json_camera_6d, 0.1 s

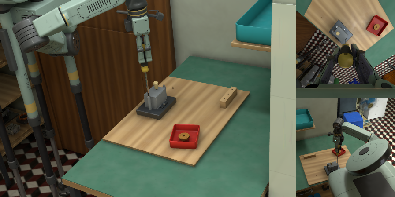R -15 -150 1688, 12 85 52, 22 48 -85, 31. Base. Camera 1008, -11 -85 -52
{"arm": {"position": [-0.015, -0.150, 1.688], "rotation": [0.968, -0.217, 0.126, 0.218, 0.484, -0.848], "gripper": 0.031}, "base": [0.000, 0.000, 0.000]}

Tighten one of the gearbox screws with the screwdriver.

{"arm": {"position": [-0.014, -0.146, 1.689], "rotation": [0.944, 0.069, -0.322, -0.308, 0.530, -0.790], "gripper": 0.000}, "base": [0.000, 0.000, 0.000]}
